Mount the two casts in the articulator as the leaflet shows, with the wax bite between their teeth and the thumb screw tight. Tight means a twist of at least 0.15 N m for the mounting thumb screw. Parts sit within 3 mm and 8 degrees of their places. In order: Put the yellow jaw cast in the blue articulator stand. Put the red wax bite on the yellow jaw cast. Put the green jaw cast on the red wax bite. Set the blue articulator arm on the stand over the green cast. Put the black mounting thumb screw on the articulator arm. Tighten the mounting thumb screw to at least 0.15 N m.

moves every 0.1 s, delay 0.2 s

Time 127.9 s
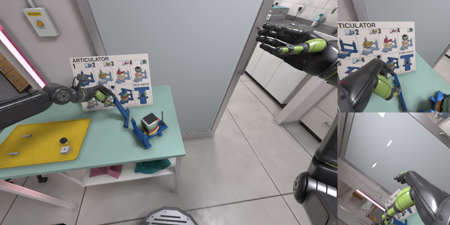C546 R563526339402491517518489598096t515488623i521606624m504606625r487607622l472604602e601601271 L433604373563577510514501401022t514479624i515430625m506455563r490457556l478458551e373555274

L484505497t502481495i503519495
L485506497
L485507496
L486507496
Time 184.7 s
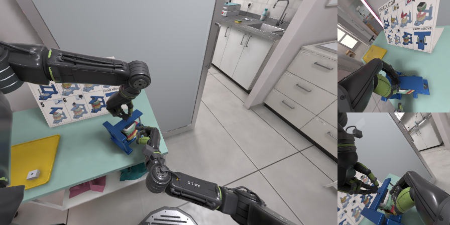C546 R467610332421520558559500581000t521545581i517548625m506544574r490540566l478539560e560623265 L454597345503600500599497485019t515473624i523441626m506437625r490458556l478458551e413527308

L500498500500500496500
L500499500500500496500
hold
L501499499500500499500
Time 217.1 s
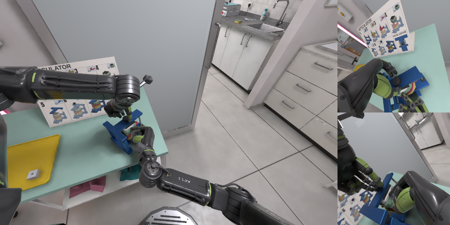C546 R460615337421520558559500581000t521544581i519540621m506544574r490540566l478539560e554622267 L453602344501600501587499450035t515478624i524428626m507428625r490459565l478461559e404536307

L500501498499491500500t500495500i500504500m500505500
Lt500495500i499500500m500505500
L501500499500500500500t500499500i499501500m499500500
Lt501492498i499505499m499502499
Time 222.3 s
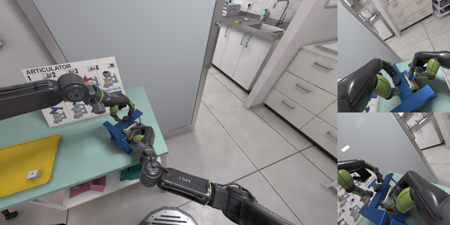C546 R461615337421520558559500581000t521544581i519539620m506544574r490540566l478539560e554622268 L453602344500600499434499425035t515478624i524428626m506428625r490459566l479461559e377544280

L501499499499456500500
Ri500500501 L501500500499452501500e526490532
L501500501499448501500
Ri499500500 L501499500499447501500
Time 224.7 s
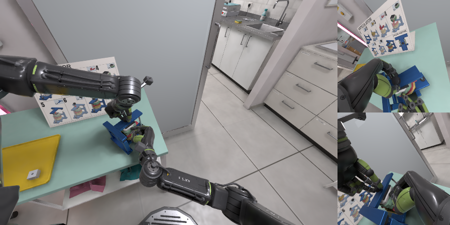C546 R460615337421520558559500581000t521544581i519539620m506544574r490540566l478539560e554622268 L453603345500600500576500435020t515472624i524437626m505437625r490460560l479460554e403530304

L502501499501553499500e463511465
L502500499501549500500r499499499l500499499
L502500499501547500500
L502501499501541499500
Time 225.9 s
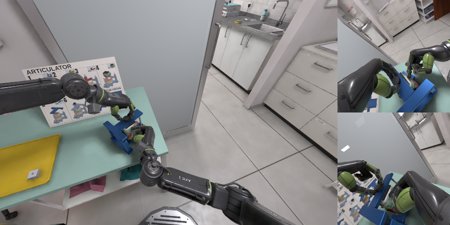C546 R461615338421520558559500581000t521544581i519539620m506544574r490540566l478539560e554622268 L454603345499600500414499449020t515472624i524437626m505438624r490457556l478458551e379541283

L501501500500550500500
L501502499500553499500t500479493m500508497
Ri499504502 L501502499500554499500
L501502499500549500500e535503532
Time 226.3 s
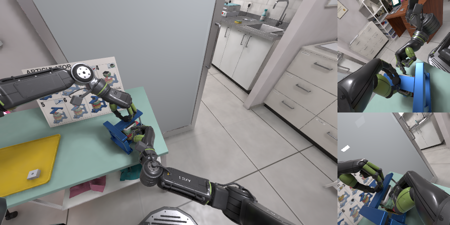C546 R461615338421520558559500581000t521544581i519539620m506544574r490540566l478539560e554622268 L454603345499600500401499513020t515472624i524437626m505438624r490457556l478458551e385548292

L501502499499537501500
L501501499499524501500t500488497i499508498m500505499
L501499498500511500500t500498500i500501500m500501500
Ri499505502 L501498499t500502500i500498500m500498500
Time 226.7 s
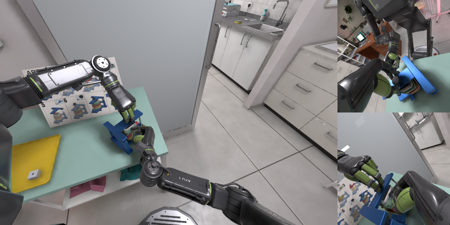C546 R461616338421520558559500581000t521544581i519539620m506544574r490540566l478539560e554622268 L454603344500600500431500573019t515472624i524437626m505437625r490457556l478458551e398550304

L500498499t500503500i500496500m500496500
L500498499500497500500t500506500i500492500m500493500r500501501l500501501
L501497499500489500500t500506500i499493499m500493500r500503503l500500503
L500497499500477500500t500503500m501495500r500502506l500501504
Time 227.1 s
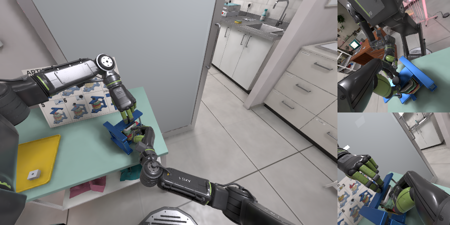C546 R461616337421520558559500581000t521544581i519539620m506544574r490540566l478539560e554622268 L454603344500600500439500579025t515474624i524434626m505435625r490457556l478458551e400550305

L500498498500462500500i500499500e473496477
Ri499504502 L499498498500451500500t500499500r500500503l501502505
L500497498500447500500r500500502l501502503
L501497499500449499500r500500502l501501503
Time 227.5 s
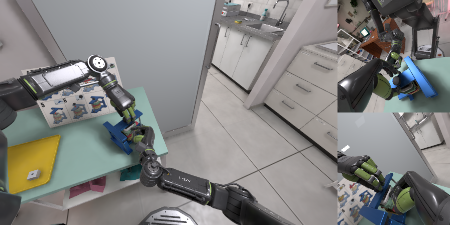C546 R460615337421520557559500581000t521544581i519539620m506544574r490540566l478539560e554622268 L454602344500600500416500554036t515479624i523427625m506428625r490460561l478459555e392549299

Ri499503501 L501498499500452499500r500500502e479490472
L501498499500456499500r500500502
L502497498500460499500r500500502l500500501
Ri499502501 L502499497500463500500e493491487
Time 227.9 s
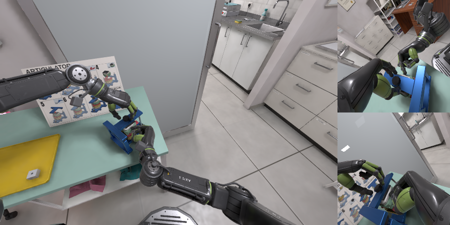C546 R461615338421520558559500581000t521544581i519540620m506544574r490540566l478539560e554622268 L453602344499600499402499482035t515478624i524428626m506428625r490460564l479461559e381546286

L502499498500464500500
Ri499501501 L502499499500465500500
L502499499499464500500e501502503
Ri500500501 L502498499500463500500
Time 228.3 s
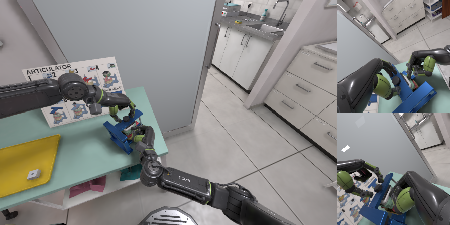C546 R461615338421520558559500581000t521544581i519540620m506544574r490540566l478539560e554622268 L453602344500600500427500431035t515478624i524428626m506428625r490460566l478461560e377543281

L501499499500458500500
L501499500499454500500
Ri500501500 L501500500499450501500e527491534
L501500500499448501500
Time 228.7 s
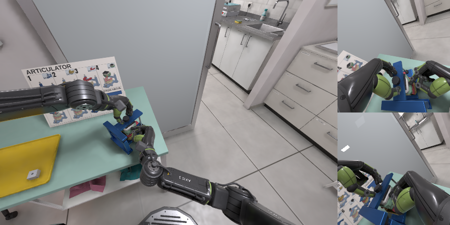C546 R461615338421520558559500581000t521544580i519538620m506544574r490540566l478539560e554622268 L453602344500600500476500403035t515478624i524428626m506428625r490460566l478461560e379543284

Ri499502501 L501499500499447501500
Ri499503502 L501500500499446501500e542498536
Ri499504502 L501500499499446501500e543492531
Ri499503501 L501500498498447501500t500498500i500504500m500502500e544479524
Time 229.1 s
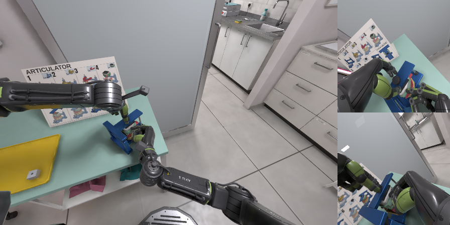C546 R461615338421520558559500581000t521544581i519538620m506544574r490540566l478539560e554622268 L453602344501600500549499413035t515478624i524428626m506428625r490460566l478461560e393540299

L501500498498457501500t500496500i500506500m500505500e537473515
Ri499505502 L501500499499470501500t500496500i500506500e527481509
Ri498505502 L500500499499483501500t500496500i500506500m500505500
L500500499499493500500t500497500i500501499m500505500
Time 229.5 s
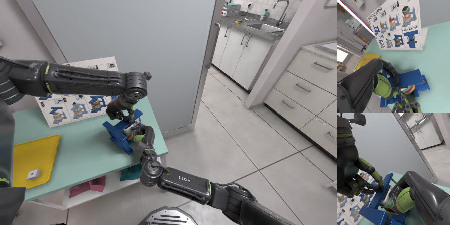C546 R460615337421520558559500581000t521544581i519539620m506544574r490540566l478539560e554622268 L453602344501600500595499469031t515477624i524431626m506430625r490460566l478461560e409533309

Lt500497500m500505500
Lt500496501m500501500
L502500499t500496499i499505500m500502499
Lt501488496i498509498m500506497r500500497l501500497
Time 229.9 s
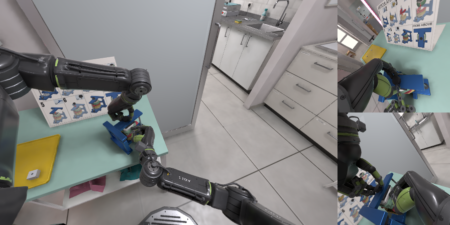C546 R460615337421520558559500581000t521544581i519539620m506544574r490540566l478539560e554622268 L453602344500600500599500484024t515473624i524434625m506435626r490460566l478461560e413532310

L501500499t502482494i498512497m499510496
Ri499503502 L501501499500507501500t502480493i498513496m499511495r500500497
L501502498501516501500r500500497l501500497
R501501500 L501502498501528500500m500509496
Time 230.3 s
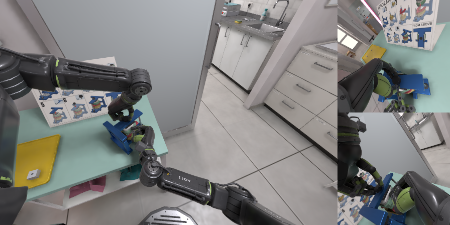C546 R460615337421520558559500581000t521544581i519540620m506544574r490540566l478539560e554622268 L453603344500600500599500484020t515471624i524435625m506436625r490460564l479461557e413532310

L501502498500540499500r500500497e477495486
R501501501i499504501 L501502498500546500500t501481494m500509497r500499497l500500498
L501502498500548500500
Ri498506502 L501501498500549500500e462503472
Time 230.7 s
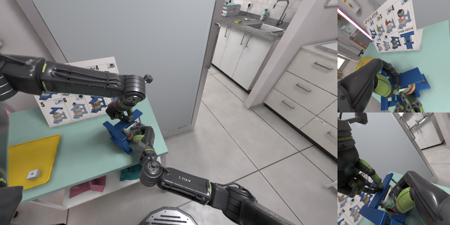C546 R460615338421520557559500581000t521544580i519539621m506544574r490540566l478539560e554622268 L453603344500600500585501448020t516470624i524435625m506436624r490460560l479461555e407530307

L501501498500549499500r500499498l500499498
L501501497500549499500e462507465
Ri498505503 L501501497500549500500
L502501498500546500500t500481494r499499499l500499499
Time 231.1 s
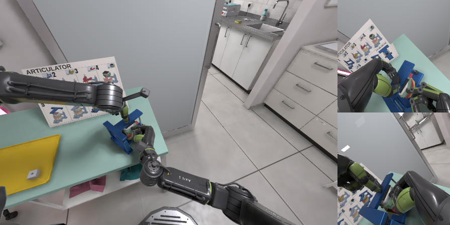C546 R461615338421520557559500581000t521544581i519539620m506544574r490540566l478539560e554622268 L453603345499600500531500405020t515470624i524435625m506436625r490459558l479460553e391531296

Ri499505502 L502501498501541499500
L501501498501537499500
Ri498506502 L501500498500531499500
L501500499500523499500e494508494
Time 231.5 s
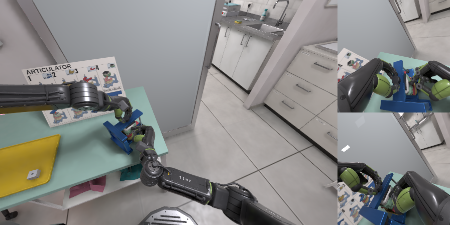C546 R461615338421520557559500581000t521544580i519538620m506544574r490540566l478539560e555622268 L453603345499600500465500406020t514470624i524435625m506436625r490458556l478459551e381535284

L501500499501512500500
Ri498505503 L501500498501504500500
hold
Ri499504502
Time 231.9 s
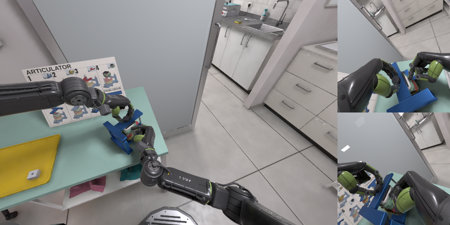C546 R461615338421520557559500581000t521544581i519539620m506544574r490540566l478539560e555622268 L453604345499600500436500423020t514470624i524435625m506436625r490458556l478459551e378537281

L501501498499501500500
L501502498499506499500
L500503499499514499500
L500503499499523500500e499513502
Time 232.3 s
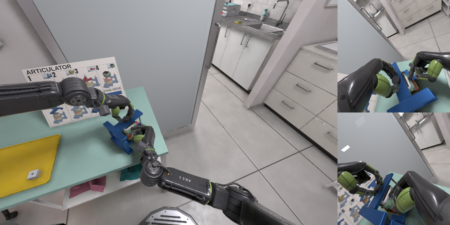C546 R461615338421520557559500581000t521544581i519538620m506544574r490540566l478539560e554622268 L453604345500600500435500424020t514470624i524435625m506436625r490458556l478459551e378537281

R501501501 L499503499500530501500e500520505
L499504499500534501500
L499504499500535500500
Ri499504502 L500503499500529500500
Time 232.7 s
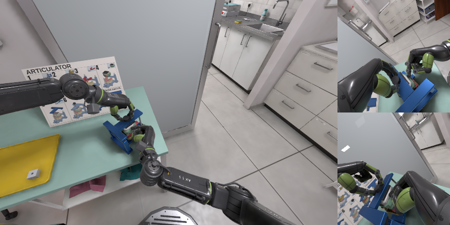C546 R461615338421520557559500581000t521544581i519539620m506544574r490540566l478539560e554622268 L453603345500600500415500448019t514470624i524435625m506436625r490458556l478459551e378541282

L500503499500520500500
L499503499499511500500
Ri499504502
hold
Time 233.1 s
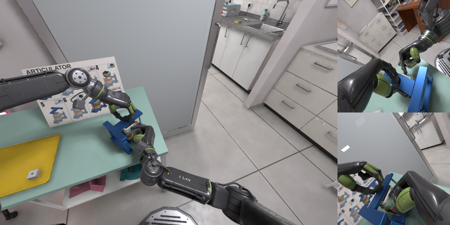C546 R461615338421520557559500581000t521544581i519538620m506544574r490540566l478539560e554622268 L453603345500600500401500486019t515470624i524435625m506436625r490458556l478459551e381545287

hold
L500502498500504501500
L500501498501508501500
Ri499503502 L500501498501513501500
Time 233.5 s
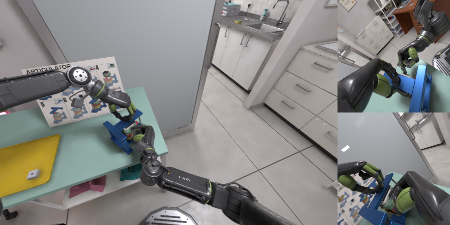C546 R461615338421520557559500581000t521544581i519538620m506544574r490540566l478539560e554622268 L453603345501600499401501490019t515470624i524435625m506436625r490458556l478459551e381545288

L500501499500517501500
L500502499499519501500
Ri499504502 L500502499499519501500
Ri499505502 L499502498500519500500
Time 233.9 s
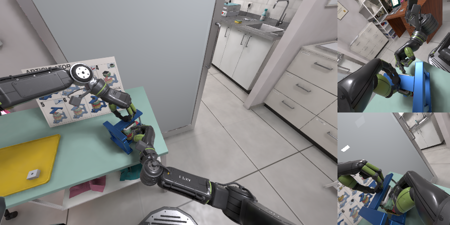C546 R461615338421520558559500581000t521544581i519537620m506544574r490540566l478539560e554622268 L453603345500600501400500508020t515470624i524435625m506436625r490458556l478459551e384546291

L499502498500519500500
Ri498506503 L500502498500516501500e511498511
L500502498500511501500
L499502498499506501500t497481494m500508497r500499499l500499500
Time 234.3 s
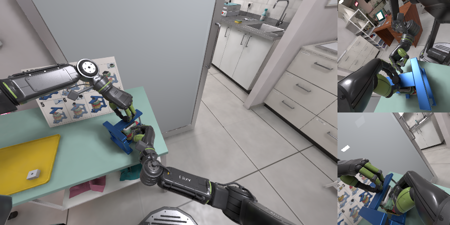C546 R461615338421520557559500581000t521544581i519537619m506544574r490540566l478539560e554622268 L453603345500600500406500534020t516470624i523435625m506437625r490458556l478459551e388548296

hold
hold
Ri498506503 L499502498500505500500t497480493i499513496
Ri498507503 L499502498500509500500t497479493m500509497
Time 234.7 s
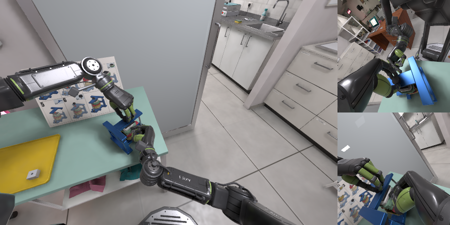C546 R460615338421520557559500581000t521544581i519538620m506544574r490540566l478539560e554622268 L453603345500600500410500543020t517471624i523435625m506437625r490457556l478458551e390547298

L500503498500511501500
Ri498507503 L500503498500513501500t496479493m500509496
Ri498508503 L499502498499514501500
L499502498499513500500
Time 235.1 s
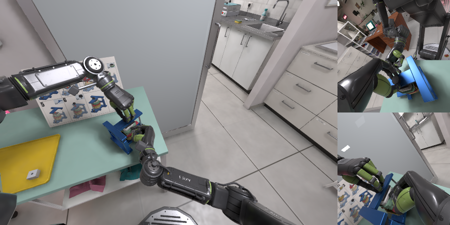C546 R461615338421520557559500581000t521544581i519538620m506544574r490540566l478539560e554622268 L453603345500600501415500552019t517471624i524435625m505437625r490457556l478458551e392547300

L499503498500512500500
L499502498500510501500
Ri498506503 L500502498499507501500
hold
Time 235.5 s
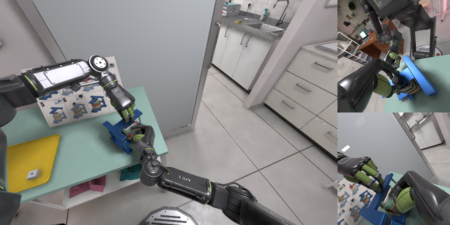C546 R460615338421520557559500581000t521544581i519539620m506544574r490540566l478539560e554622268 L453603345501600500425500566019t517470624i524435625m505437625r490457556l478458551e396548302

Ri498505503 Lt494479493i498513496
hold
Ri499505502 L499502498500500501500t496484495i498510497m501506498
R502501499 L499500498500494501500t498495498i499503499m500502499
R504501498 L499498498500489500500t500501500i500499500m500499500
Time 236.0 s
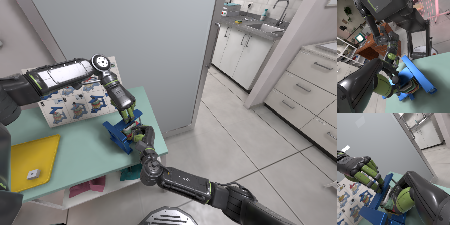C546 R461615338421520557559500581000t521544581i519538620m506544574r490540566l478539560e554622268 L453603345500600500429500570019t517470624i525435625m505437624r490457556l478458551e397548304

R506501496 L500497498500492500500t500503500i500497500m500497500
R508501494i499504502 L500496499t500505500i500495500m500496500e499496499
R511500492 Lt500513501i500489500m501488500r500502504l501502503
R512494490i499503502 L501496499t499510501i500491500m501487500r500501503l500501503
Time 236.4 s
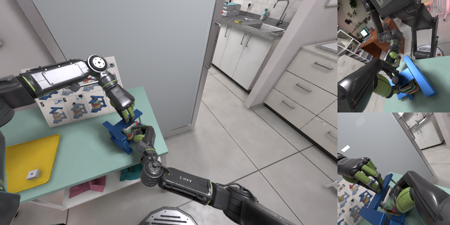C546 R462615337421520558559500581000t521544581i519541621m506544574r490540566l478539560e555622267 L453603344500600500422500562023t517472624i525433626m505435625r490457556l478458551e395548301

R512493490i499504502 L501495498i499495500m501492500r500502506l500501504
R511491490 L501491498t499501500m501499500r500501504
R511489490 L501486498l501502504
R512489490 L501481497r500500502
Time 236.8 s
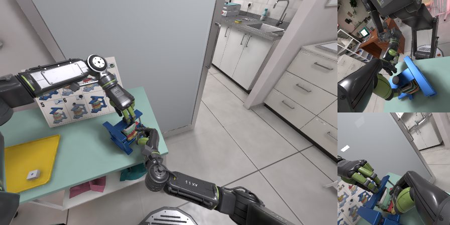C546 R466615333421521558559500581000t521544581i517546624m506544574r490540566l478539560e559623265 L453602344500600500422500562046t516483625i524423626m506422625r490459560l478459554e394547301

R511490491 L501474494r500500502l501501503
R509491492e508499502 L501468489r500500502e495486494
R506493495e505499503 L500465484r500500502e492485490
R504495496 L500464480r500500502l500500501e491486489
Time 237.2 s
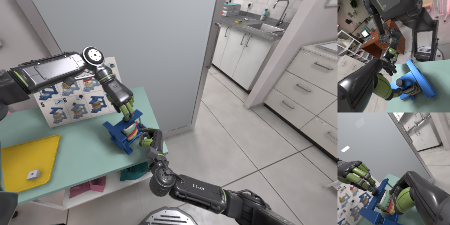C546 R471610330421521558559500581000t521544581i517548624m506544574r490540566l478539560e563624263 L453594343500600500422500562045t515483624i524423626m506423625r490460564l479461558e394544300

L500468480e491490489
L500471482e493491491
L500479487e496493494
L501487492e498494496
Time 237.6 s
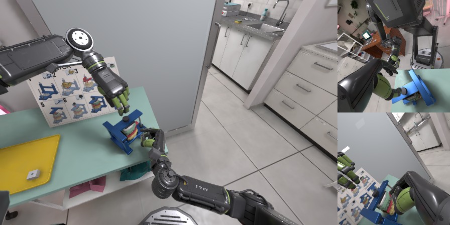C546 R472608328421521558559500581000t521544581i517548624m506544574r490540566l478539560e565623263 L453579336500600501422499562045t515483624i524423626m506423625r490460566l478461560e390538296

L501494495e499498498
hold
hold
hold
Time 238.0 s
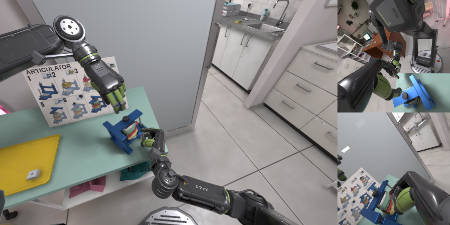C546 R472608328421521558559500581000t521544581i517548624m506544574r490540566l478539560e565623263 L452573332499600500422499562045t515483624i524423626m506423625r490460566l478461560e388535293

hold
hold
hold
hold
